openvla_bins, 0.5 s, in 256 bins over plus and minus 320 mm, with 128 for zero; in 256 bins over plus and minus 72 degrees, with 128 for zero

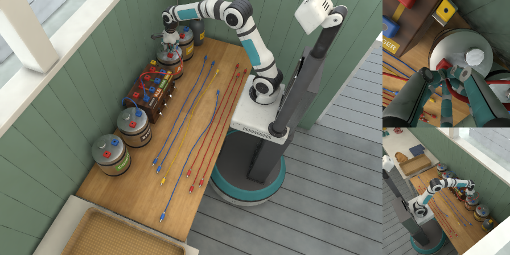R -127 -467 1623, -8 46 89, 57 -71 42, 6, tips 0 -10 147, 12 -3 148, 7 10 147, -6 10 145, -14 -4 149. Base. Camera 1395, 0 -51 -86

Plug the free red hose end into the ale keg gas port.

128 125 124 128 128 128 0 128 126 129 126 129 127 127 127 128 130 125 127 133 130 124 128 128 128
